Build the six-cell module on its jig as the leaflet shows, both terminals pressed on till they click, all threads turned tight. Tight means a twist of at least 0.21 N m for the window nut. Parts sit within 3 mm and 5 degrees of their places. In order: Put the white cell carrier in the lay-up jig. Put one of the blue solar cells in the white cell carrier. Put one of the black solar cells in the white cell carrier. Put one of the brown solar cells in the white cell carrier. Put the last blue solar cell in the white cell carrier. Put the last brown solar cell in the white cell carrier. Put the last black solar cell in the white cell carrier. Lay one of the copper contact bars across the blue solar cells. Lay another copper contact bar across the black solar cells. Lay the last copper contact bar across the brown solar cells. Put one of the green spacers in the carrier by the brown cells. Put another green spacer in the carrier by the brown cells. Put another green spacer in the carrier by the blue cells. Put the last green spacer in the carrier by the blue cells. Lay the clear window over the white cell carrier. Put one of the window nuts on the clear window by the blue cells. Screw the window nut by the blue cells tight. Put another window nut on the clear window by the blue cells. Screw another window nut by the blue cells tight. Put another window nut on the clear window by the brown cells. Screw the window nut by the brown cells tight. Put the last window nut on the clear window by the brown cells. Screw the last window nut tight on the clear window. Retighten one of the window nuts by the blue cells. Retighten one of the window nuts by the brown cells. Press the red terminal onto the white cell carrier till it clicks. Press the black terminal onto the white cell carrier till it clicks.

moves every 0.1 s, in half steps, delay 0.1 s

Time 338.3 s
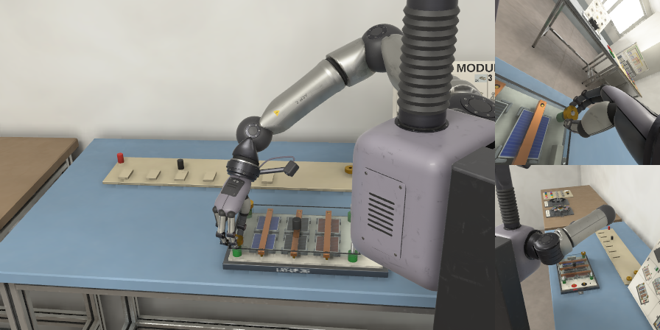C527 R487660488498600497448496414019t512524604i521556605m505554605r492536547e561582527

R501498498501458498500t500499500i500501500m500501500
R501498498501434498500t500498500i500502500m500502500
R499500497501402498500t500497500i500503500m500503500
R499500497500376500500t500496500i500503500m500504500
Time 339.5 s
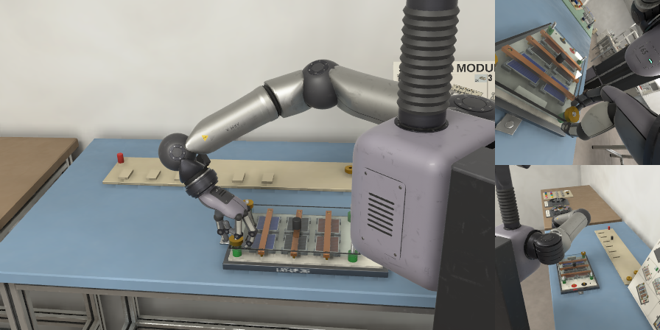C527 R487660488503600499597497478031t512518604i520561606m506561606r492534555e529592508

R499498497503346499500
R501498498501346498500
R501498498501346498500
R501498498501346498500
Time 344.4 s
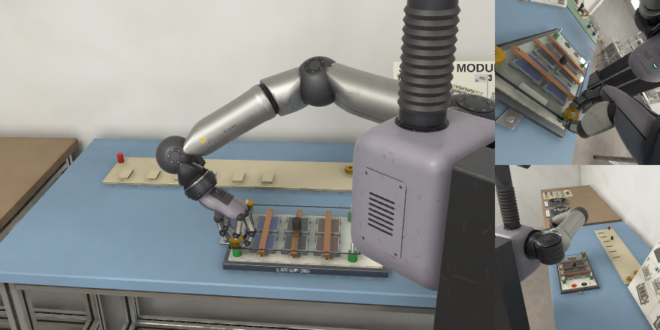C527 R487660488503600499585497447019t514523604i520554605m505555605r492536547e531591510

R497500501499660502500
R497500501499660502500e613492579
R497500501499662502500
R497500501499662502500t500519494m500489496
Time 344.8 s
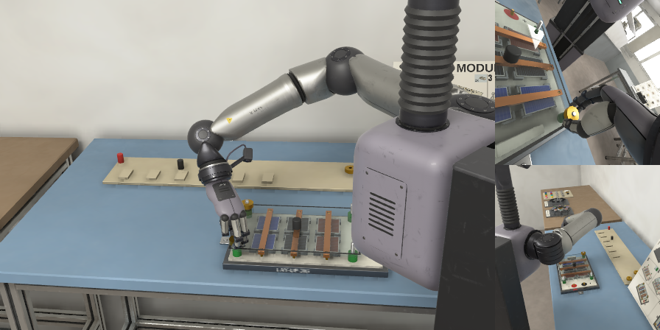C527 R487660488501600498516498401019t514523604i520554605m505555605r492536547e547589522

R497498501499654502500
R498498499496614502500
hold
R497498501499528502500
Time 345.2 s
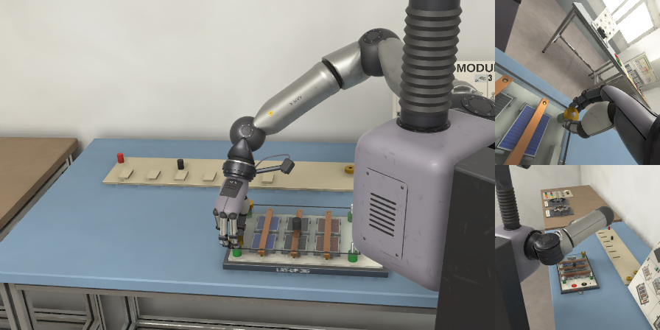C527 R487660488499600497450497413020t513522604i520554605m506555605r492536547e560583527

hold
hold
hold
R497500501500492500500t501515496i498492498m499492497
R497500501500480500500t500505499i499497499m500497499
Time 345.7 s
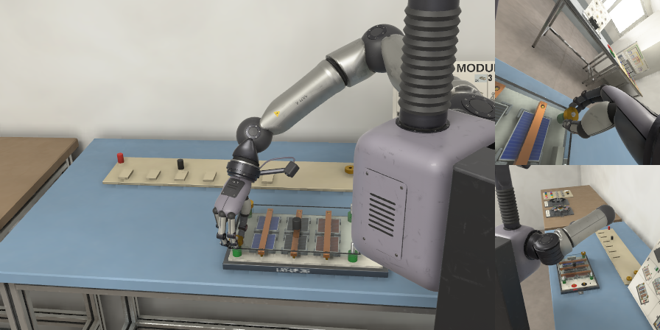C527 R487660488499600497446497416020t513522604i520554605m506555605r492536547e561582527

R497500501500458500500t500499500i500501500m500501500
R497500501502432501500t500498500i500502500m500502500
R497500501502400501500t499497500i500503500m500503500
R497500498500374500500t499496500i500503500m500504500
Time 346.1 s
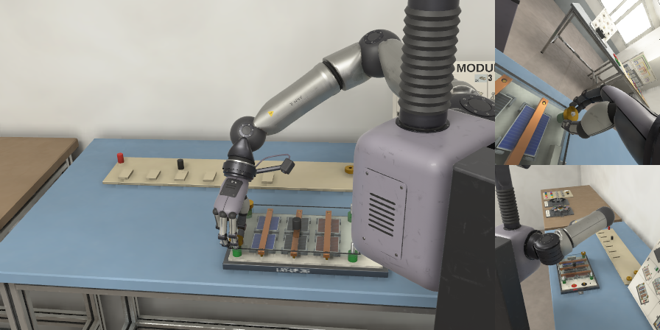C527 R487660488499600497467497406024t513520605i520557606m506557606r492536547e556587526

R498500496500356500500i500505500m500505500r500499504
R498498496498350499500t500499500m500503500r500498505
R501498496498348499500r500498506
R501498496498346499500i499500500r500499505
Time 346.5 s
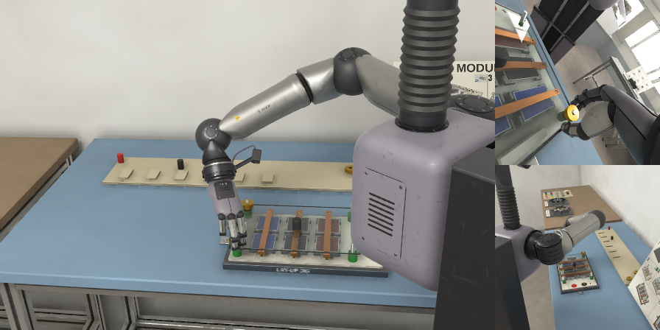C527 R487660489501600497540497409032t513517605i520562606m506561606r492534551e540593518

R501498496501346498500
R499498497501346498500
R499498497503346499500
R499496497503346499500e459452443
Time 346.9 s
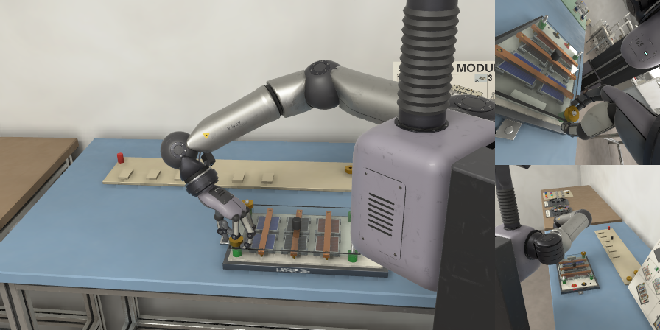C527 R487660488503600498595497468032t513517605i519562606m506561606r492534555e528592507

R499498497503346499500
R501498498501346498500
R501498498501346498500
R501498498501346498500
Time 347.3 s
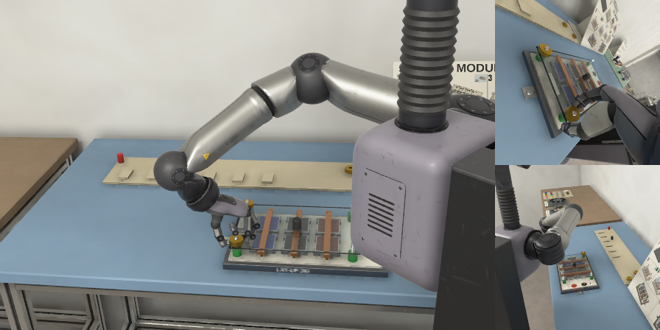C527 R487660488503600502588497548032t513517605i519562606m506561606r492534555e525584502

R501498498500346500500
R502498497500346500500
R502498497500346500500
R504498498501346498500
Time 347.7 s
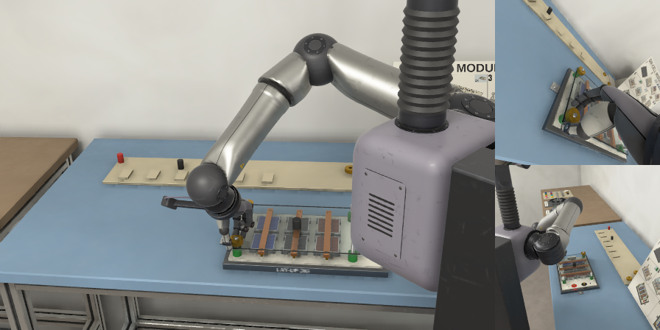C527 R487660488500600503523497597032t513517605i519562606m506561606r492534555e530575504

R502498497501346498500
R502498497501348498500
R502498497500348500500
R502498497500348500500
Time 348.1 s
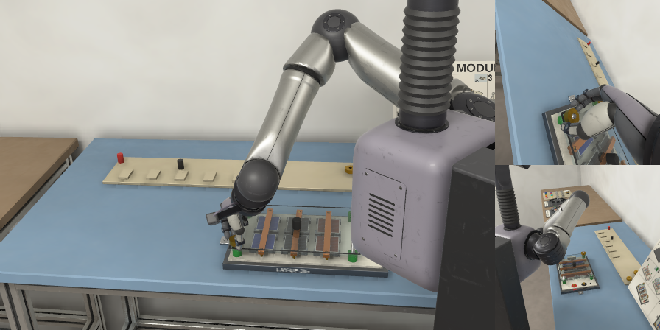C527 R487660488498600503444496583032t513517605i519562606m506561606r492534555e541567510

R504498498500346500500
R503498499500354500500
R503498499500392500500
R502498501500436500500
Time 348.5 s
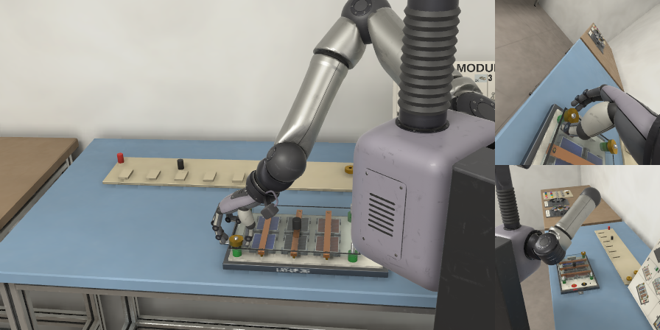C527 R487660488497600501401497510032t513517605i519562606m506561606r492534555e554563516

hold
hold
hold
hold
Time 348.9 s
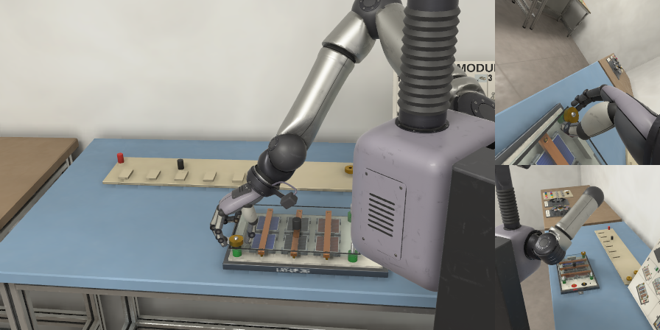C527 R487660488497600500400497498032t513517605i519562606m506561606r492534555e555563516

Rt500504500i500495500m500495500
Rt500505500i500494500m500494500
R498500499500502500500t500505500i500494500m500494500
Rt499500500i500493500m500494500
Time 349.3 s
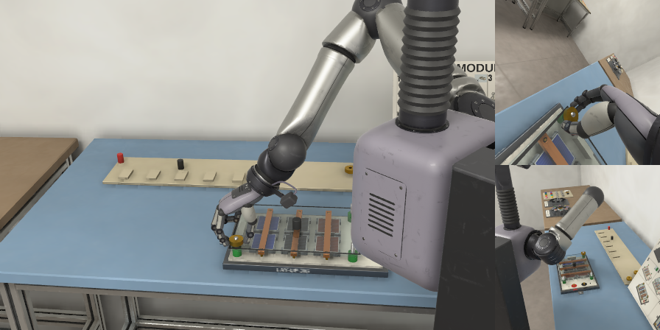C527 R487660488497600500400497498024t513520605i520557606m506556606r492534555e555563516

R498500499500504500500t500501499i500498499m500498499
R499500497500506500500t500510498i500495498m500496498e503508507
R501500498500516500500t501519495i499493497m499493497r500500498e500508507
R501498498500532500500t502523493i499490497m499491496
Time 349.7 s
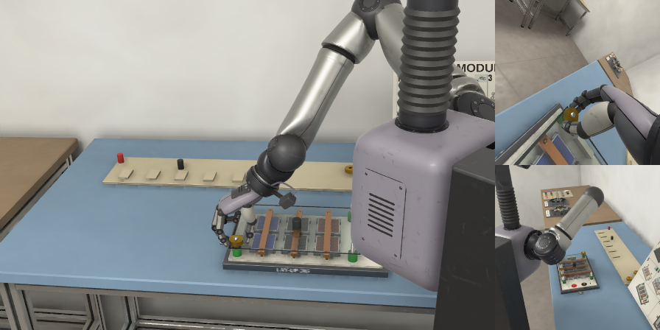C527 R487660488497600500400497501021t512521604i520555605m505555605r492534555e555563517

R498498499500570500500r500500497
R497498498500608500500t503521493i498488497m500491496
R497498498500638500500r500500498e420522464
R497498498502652501500m500492497r500500498
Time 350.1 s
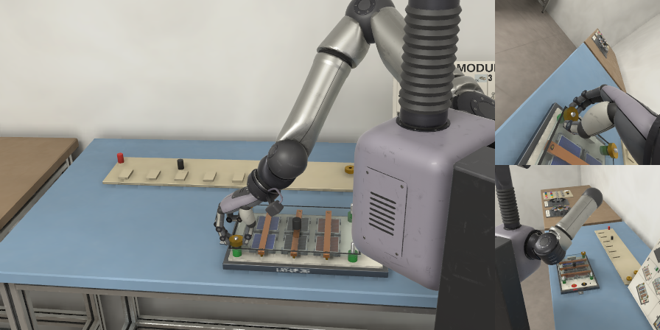C527 R487660488497600501411497546019t511522604i520554605m505553605r492534552e549565515

R498498499503658499500
R498500499503660499500t506522493i498491497r500500498
R498500499503662499500
R498498499503662499500
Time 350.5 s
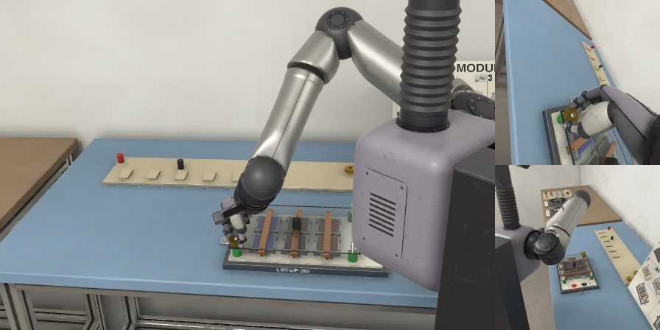C527 R487660489499600503476497597019t510521604i519553605m505553605r492534549e535571507

R498498499503660499500r500501498
R497498498501660498500
R497500498500660500500t507523492
R498500499500662500500
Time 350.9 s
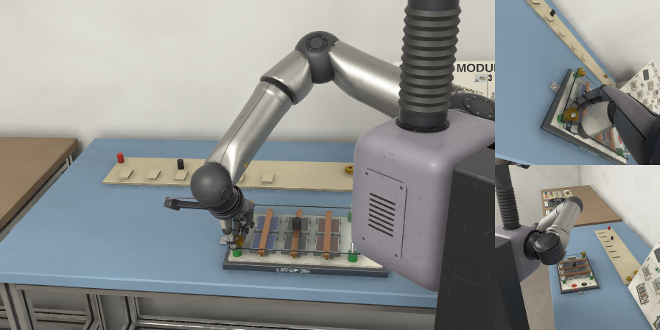C527 R487660488502600503558497581019t511522604i519554605m505553605r492535547e527580502

R497500501500662500500i499489496r500501500
R497498501501662498500
R499498502501660498500
R499498502501660498500
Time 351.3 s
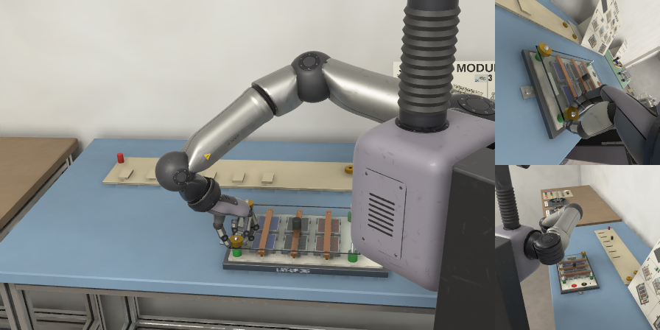C527 R487660488504600500600496509019t512523604i520555605m505554605r492536547e526588504

R499500502500662500500
R499498502500662500500
R501498503500662500500
R501498503500662500500
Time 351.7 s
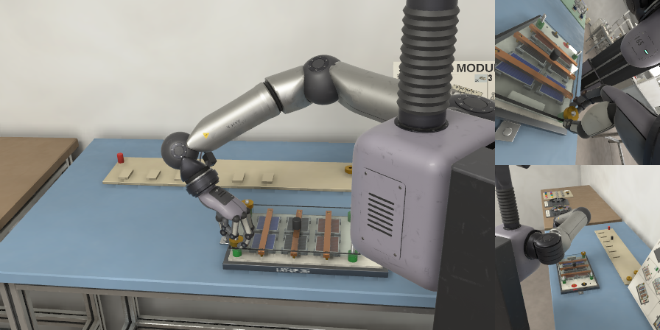C527 R487661488502600498572497431019t513523604i520555605m505554605r492536547e534590513

R502498501500662500500e613490579
R502498501500664500500e622490573
R500498500499664502500
R500498500497656501500
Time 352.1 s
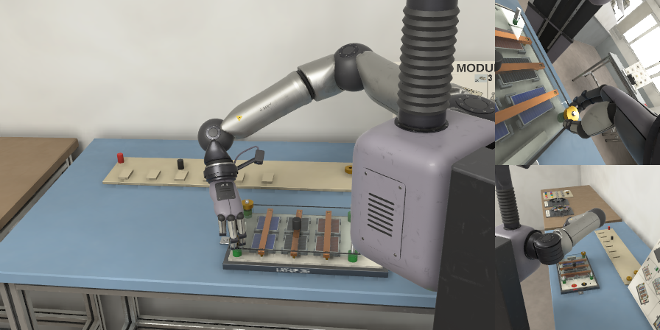C527 R487661488500600498495498400019t513523604i520555605m505554605r492536547e552588524

R501498498496614502500
R501498498496568502500t505521493i497487496r500501499
hold
hold
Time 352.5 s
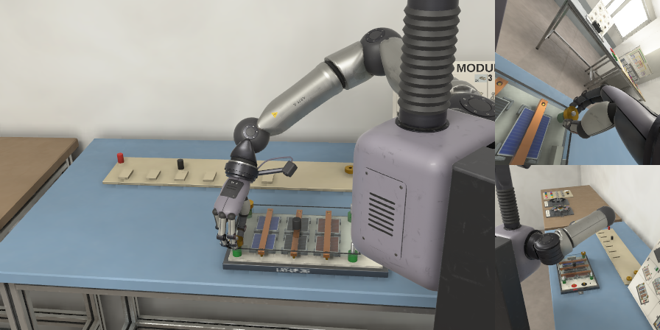C527 R487661488498600497448497415019t513523604i519555605m505553605r492536547e561583527

hold
hold
R499498497500492500500t503516495i499490497m500494498
R499498497500480500500t501505499i500496499m500498499
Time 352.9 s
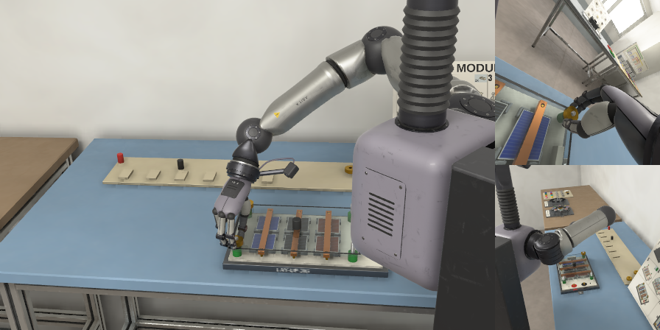C527 R487661488498600497447496415019t514523604i519555606m505553605r492537546e561583527

R499498497500458500500t500499500i500501500m500501500
R501498498500434500500t500498500i500502500m500502500
R501500498501402498500t500497500i499503500m500503500
R499500497500376500500t500496500i499504500m500504500
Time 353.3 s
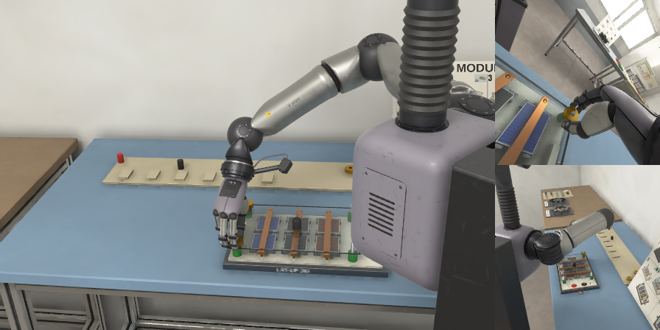C527 R487661488499600497475497403025t514520604i519558606m505556605r492537546e556588526

R499498497500358500500t499496500i500504500m500505500r500499504
R498498496500350500500i501502500r500497505
R498498496500348500500t498497500r500498506
R498498496500346500500t498498500r500499505
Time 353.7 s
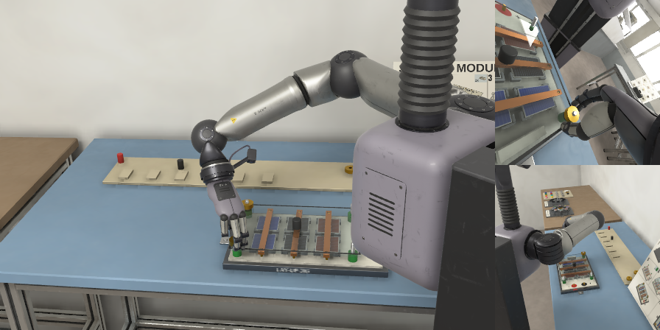C527 R487661488501600497550497413032t514517604i519562606m505561605r492534551e540593518

R499498497501346498500
R499498497501346498500t499501500r500500502
R499498497501346498500t500502500e443470434
R499498497503346499500r500500501e457456443
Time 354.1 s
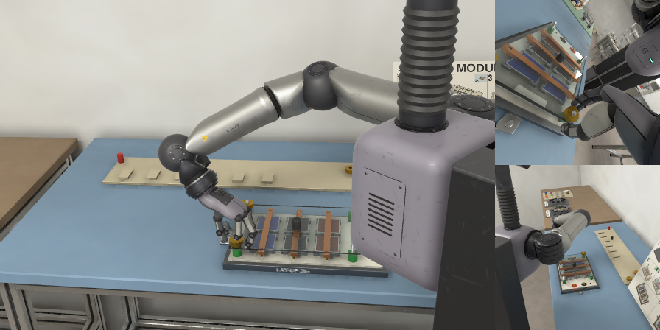C527 R487661488503600499599497488032t512517604i520562606m505561605r492534555e529592508

R501498498503346499500
R501498498503346499500
R503498499501346498500
R500498500501346498500
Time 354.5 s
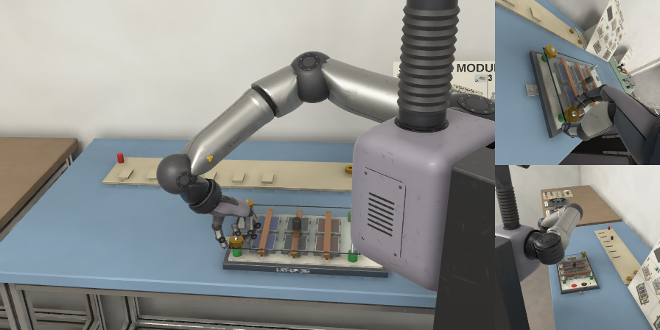C527 R487661488502600502582497557032t512517604i520562606m505561605r492534555e525584502

R501498498501346498500
R501498498501346498500
R501498498500346500500
R501498498500346500500
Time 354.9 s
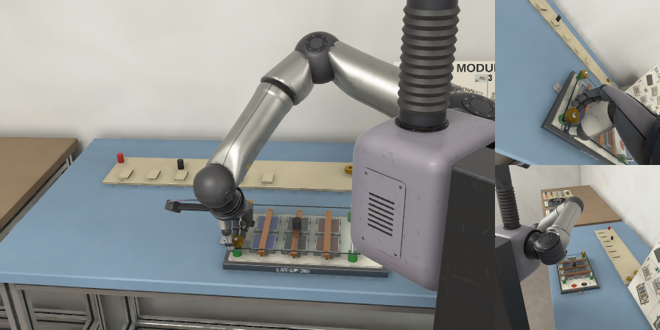C527 R487661488500600504513496599032t512517604i520562606m505561605r492534555e530576504

R501498498500348500500
R502498497500348500500
R502498497500346500500
R504498498500346500500
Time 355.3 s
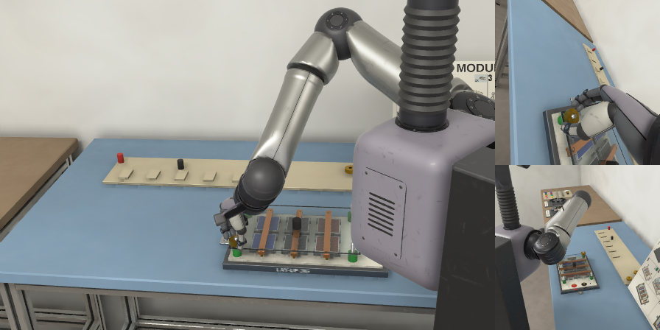C527 R487661488498600503436497577032t513517604i520562606m505561605r492534555e541568511

R504498498500346500500
R503498499500354500500
R503498499500392500500
hold
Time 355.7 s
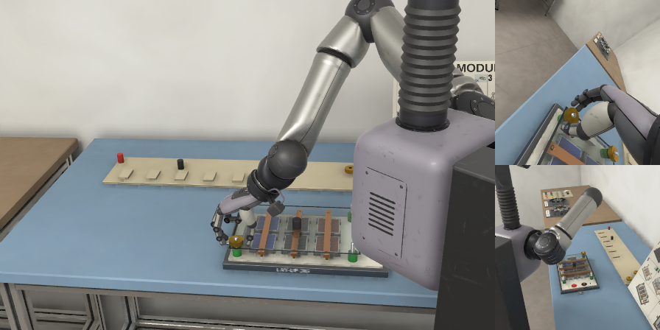C527 R487660488497600500400497509032t513517604i520562606m505561605r492534555e554563516

R501500503500474500500
R499500502
hold
hold
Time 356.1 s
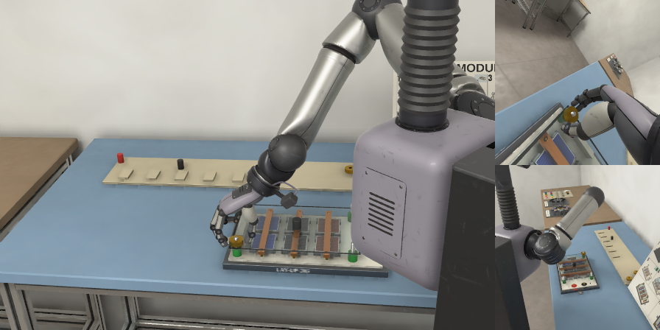C527 R487660488497600500400497498032t513517604i520562606m505561605r492534555e555563517

hold
hold
R498500499
R497500498
hold
hold
R498500499
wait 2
Rt500504501i500494500m501495500
Rt500504500
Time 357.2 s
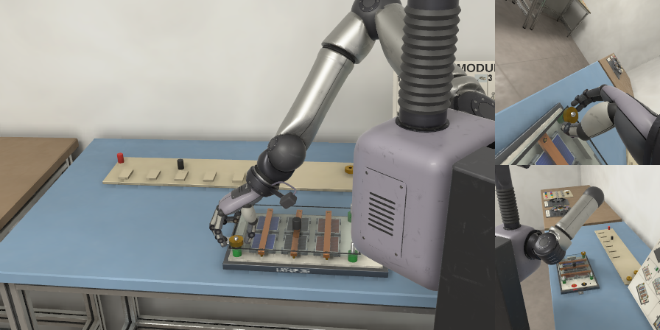C527 R487661488497600500400497498032t512517604i520561606m505561605r492534555e555563517

Rt500505500i500493500m500495500
R498500499500502500500t500506500i500493500m500495500
R498500499500504500500t500501500i500495500m500495500
R498500499500506500500i500499499m500495500
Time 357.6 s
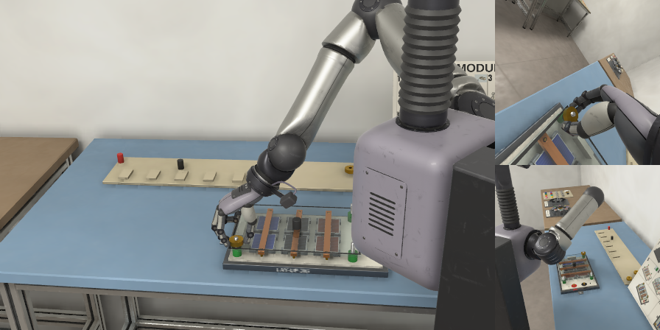C527 R487660488497600500400497499023t512519605i520555606m505555606r492534555e555563516

R499502497500516500500t501507498i500495498m500498499e500514507
R501500498500532500500t501516496i499491497m500496497r500500498
R501500498500568500500t503523493i498488496m499492496
R500500500502606501500t504525492i498487496m499490496r500500497
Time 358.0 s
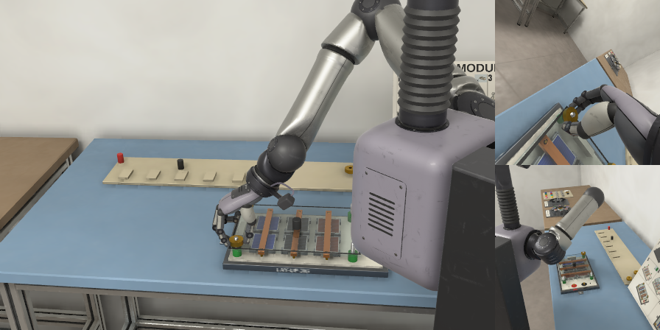C527 R487660488497600500400497509020t511521604i520553606m506553605r492534554e554564517

R498500499502636501500t504517495i498490497m499493497
R501500498502650501500t504519495i498489497r500500498
R501500498502656501500t505521494i498488496m500493497r500500498
R501500498503656499500t505524493i498487496m500492497r500500498
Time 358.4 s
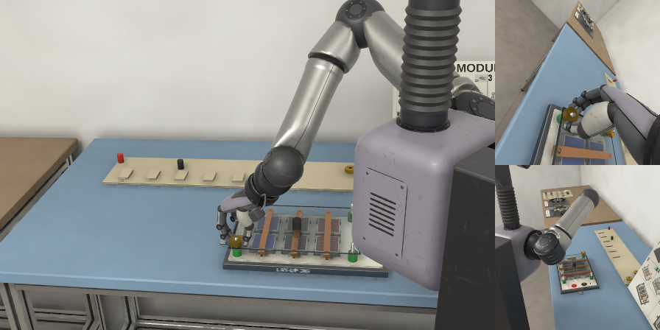C527 R487661489498600502429497571019t510521604i520552606m505552605r492534552e542568511

R499500497503658499500r500500498
R501500496503658499500t506524493i497488496r500500498
R501500496501658498500r500501498e442564467
R501500496500656500500
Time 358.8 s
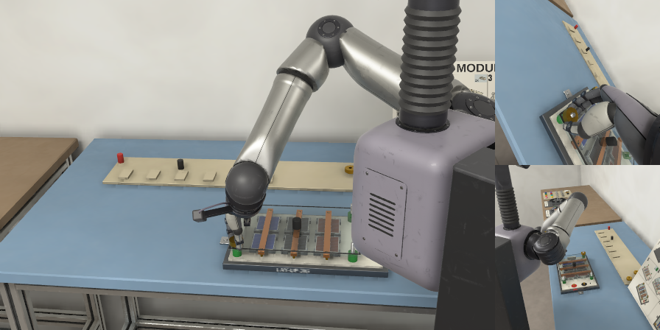C527 R488661489500600503506497600019t510521605i520552606m505552605r492534549e530575504

R498500496500656500500
R498500496500656500500t507524492m500492496r500501499
R498500496500658500500
R497500498500658500500
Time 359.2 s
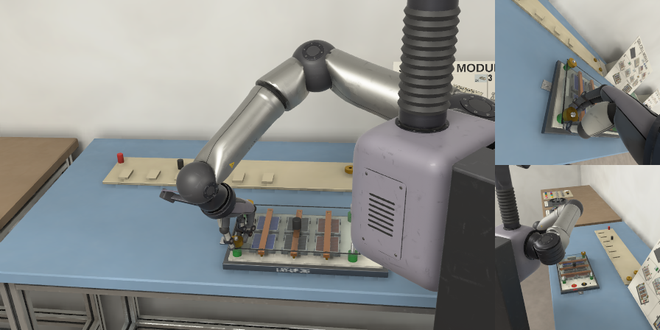C527 R488661488503600502584497554019t509521604i520553606m505552605r492536548e526585503

R496500499500658500500
R497502501500658500500t510522493i497485495r500501499
R496500502500658500500
R498502503500660500500
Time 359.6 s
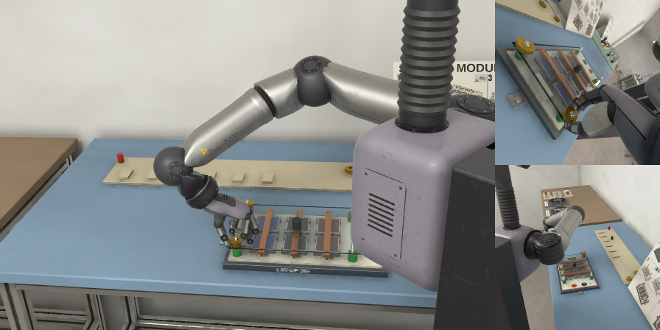C527 R488661487503600500599497484018t511522604i520553606m505551604r492536547e529591507

R498502503500660500500
R499502504500660500500
R499502504500660500500
R499502504500656500500
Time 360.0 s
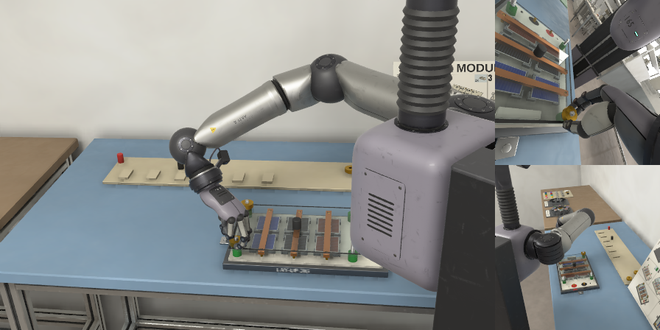C527 R487661487502600498554497416018t511522604i519553606m505551604r492537547e540591518

R501502503499640502500e610484559
R501502503497620501500
R502502501497594501500
R502500501497572501500
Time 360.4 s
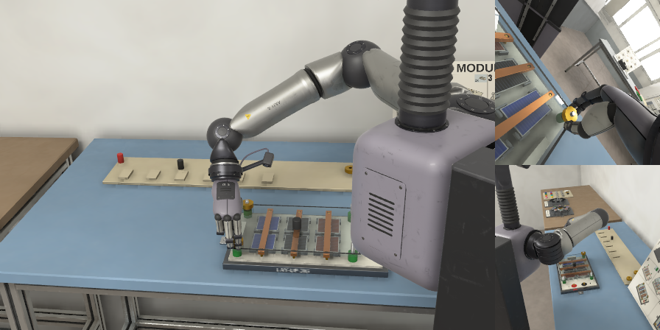C527 R487661488500600497478497402018t510522604i519553606m505551604r492537547e555587526

R503500499499546502500t510523492i498485494m500494497
hold
hold
hold
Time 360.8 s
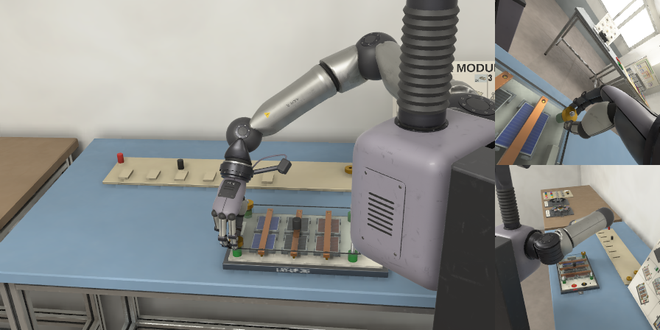C527 R487661488499600497460497408018t510522604i520553606m505551604r492537547e559585527

hold
hold
R504502498500492500500t506512498i499492498m500496499
R504502498500482500500t501500500i500499500m500499500
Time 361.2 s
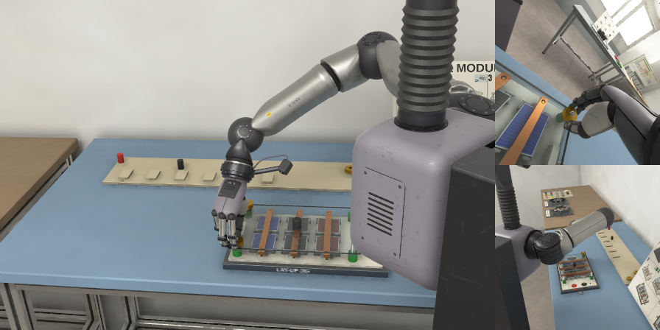C527 R487661488499600497460497409018t510522604i520554606m506552605r492537547e559585527

R504502498500460500500t500498500i500501500m500501500
R503502499500436500500t500497500i500503500m500503500
R502502501500410500500t500497500i500504500m500504500
R499502502499392502500t501494500i500508500m500507500r500499502
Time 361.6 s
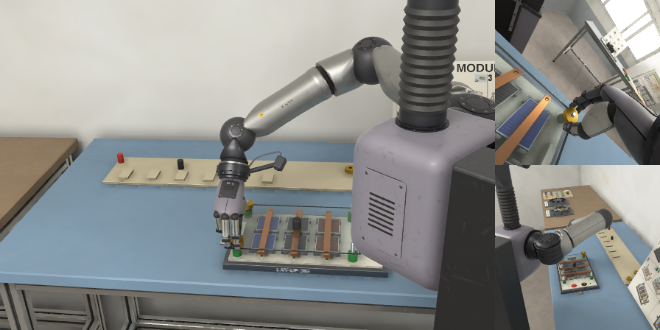C527 R487661488500600497486497401025t510519604i520557606m505556605r492537547e554589525

R497502501499382502500t502495500i500505499m500507500r500498505
R497502501499376502500m500504500r500498505
R498502499500376500500t501497500r500498505
R498502499500374500500t500498500r500499504
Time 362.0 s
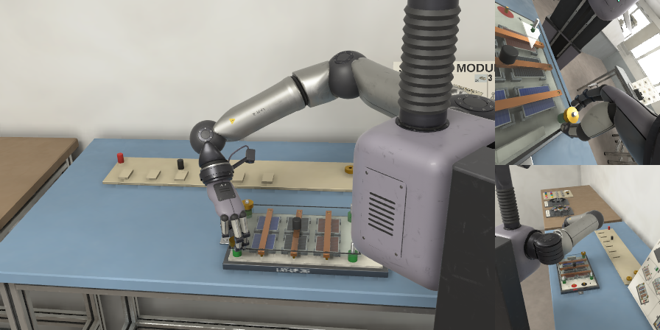C527 R488661488502600497548496412034t514516604i520562605m505562605r492534552e541593518

R497502498500374500500
R498500499500380500500t499501500r500500502
R498498499500412500500t499503500
Ri500499500
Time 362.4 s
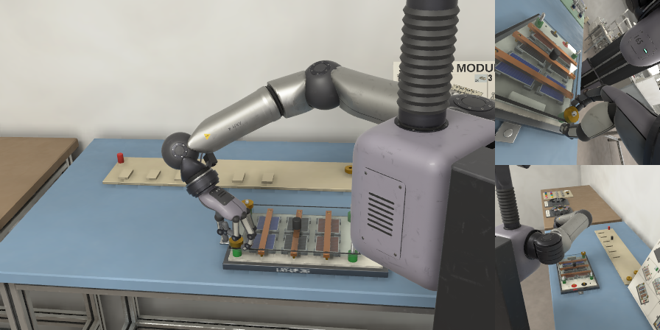C527 R487661488503600498591496458034t513516604i520562605m505562605r492534555e530593510

hold
hold
hold
hold
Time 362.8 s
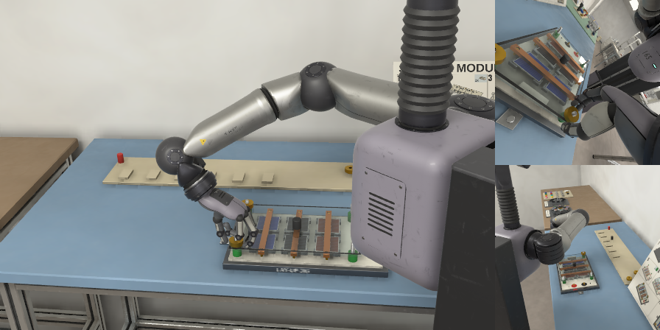C527 R487661488504600499594496466032t512517604i520561605m505562605r492534555e529593509

hold
hold
R501498498
hold
R503498499
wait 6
R501498496t500504500i500495500m500495500
hold
Rt500504500i500495500m500495500
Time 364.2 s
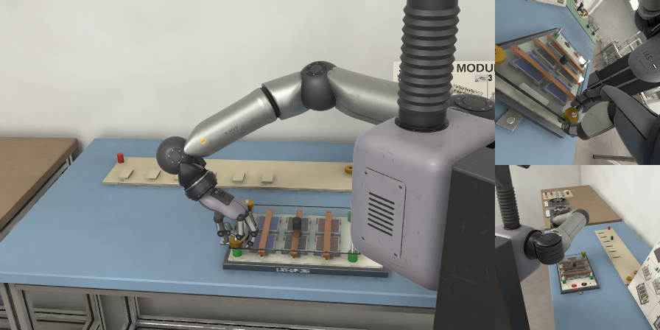C527 R487661488504600499594496466026t513520604i520557605m505558605r492534555e530593509

Rt500501500i500495500m500495500
Rt500499500i500495500m500495500
Rt500501500i500499500m500499500
R498500499500504500500t501514497i499494498m500495498r500500499
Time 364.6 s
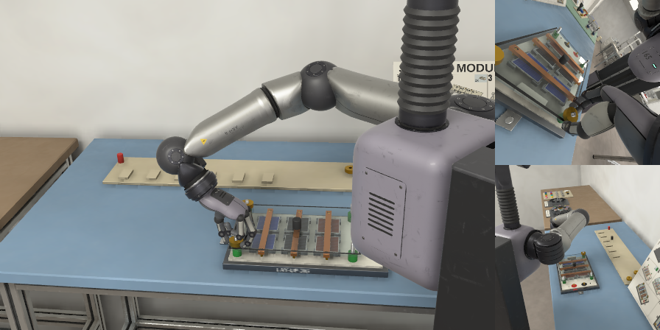C527 R488661488504600499594496466023t512519605i520555606m506555606r492534555e530593509

R498500499500510500500t503527491i498489496m499490495r500500497
R499500497500514500500t504533486i497484494m499485493
R501498498500516500500
R501498498500516500500t505531486i497481493m499484493r500500498
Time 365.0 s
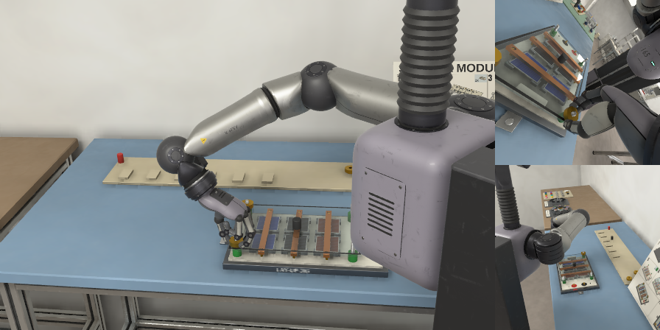C527 R487661488504600499592496461019t511523604i519555605m505554605r492534553e530593509

R502498497500518500500r500500498
R502498497502518501500t506531486r500500498
R502498497502518501500
R502498497500518500500t506532486m501486493r500500498
